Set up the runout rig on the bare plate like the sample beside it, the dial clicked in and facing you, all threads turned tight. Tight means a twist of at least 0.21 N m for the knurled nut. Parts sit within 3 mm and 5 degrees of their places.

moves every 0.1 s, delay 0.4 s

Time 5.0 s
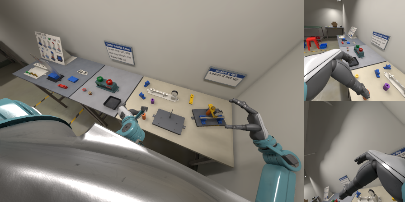C555 R584593299408499540537464586096t515488623i521606624m504606625e577609203 L475620321528571565592500460096t515512623i521394624m504394625e424607246 E525555

hold
B500503498
B499512492
B499523483
B499535475
B499545468
B499553463
B499559458
B499563455
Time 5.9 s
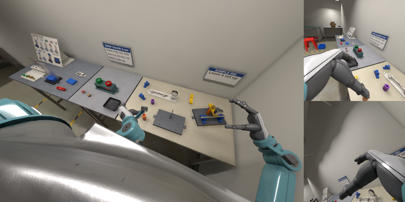C555 R584594299408499540537464586096t515488623i521606624m504606625e578609204 L475620321528571565592500460096t515512623i521394624m504394625e425607245 E525555

B500565453
B500565454
B499562455
B499558458
B499551463
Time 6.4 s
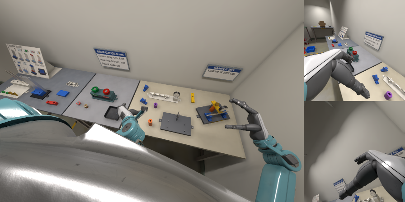C555 R584593299408499540537464586096t515488623i521606624m504606625e580609204 L475620321528571565592500460096t515512623i521394624m504394625e427607244 E525555

B499543469
B499534476
B500523483
B500511492
hold
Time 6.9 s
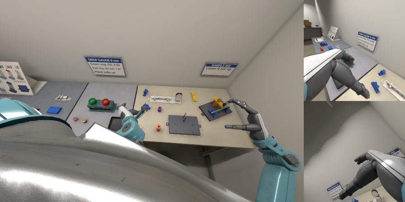C555 R585593299408500540537464586096t515488623i521606624m504606625e580609203 L475620321528571565592500460096t515512623i521394624m504394625e427607245 E525555

hold
hold
hold
hold
hold
